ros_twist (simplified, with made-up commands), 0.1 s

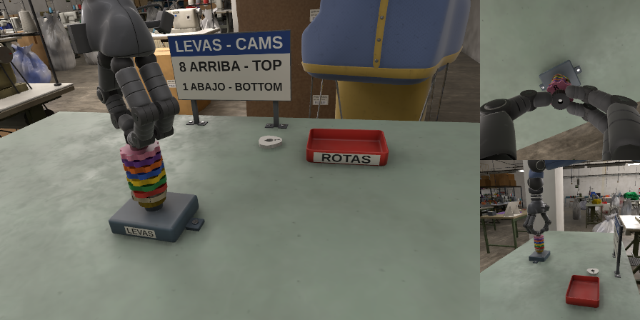R 883 -79 144, 0 0 -100, 21 98 0, 21, tips 0 -24 158, 15 18 158, -15 22 159. Camera 1140 293 315, -70 -54 -46, -58 81 -8

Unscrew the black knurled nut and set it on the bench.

twist: {linear: {x: 0.004, y: 0.003, z: 0.001}, angular: {x: 0.01, y: 0.00, z: 1.85}}
gripper: {position: 0.007}
thumb: {thumb_x: 0.000, thumb_y: 0.000, thumb_z: 0.000}
index: {index_x: 0.000, index_y: 0.000, index_z: 0.000}
middle: {middle_x: 0.000, middle_y: 0.000, middle_z: 0.000}
